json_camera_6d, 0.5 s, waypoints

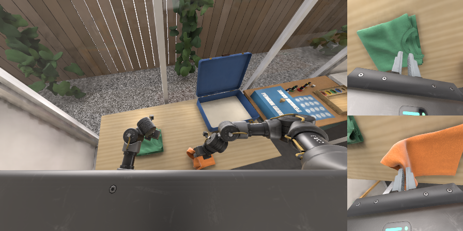R 141 246 714, -32 55 77, 92 -2 40, 6. L -139 139 765, -3 40 91, 95 29 -10, 14. Base. Head 0 58. Camera 840, 0 -53 -85
{"right": {"position": [0.141, 0.246, 0.714], "rotation": [-0.239, -0.833, 0.498, 0.916, -0.023, 0.401], "gripper": 0.006}, "left": {"position": [-0.139, 0.139, 0.765], "rotation": [0.311, -0.866, 0.391, 0.950, 0.294, -0.102], "gripper": 0.014}, "base": [0.000, 0.000, 0.000], "head": [-0.001, 1.013]}

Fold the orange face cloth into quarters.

{"right": {"position": [0.167, 0.244, 0.721], "rotation": [-0.237, -0.835, 0.496, 0.882, 0.030, 0.471], "gripper": 0.005}, "left": {"position": [-0.139, 0.139, 0.765], "rotation": [0.311, -0.866, 0.391, 0.950, 0.294, -0.102], "gripper": 0.014}, "base": [0.000, 0.000, 0.000], "head": [-0.002, 1.012]}
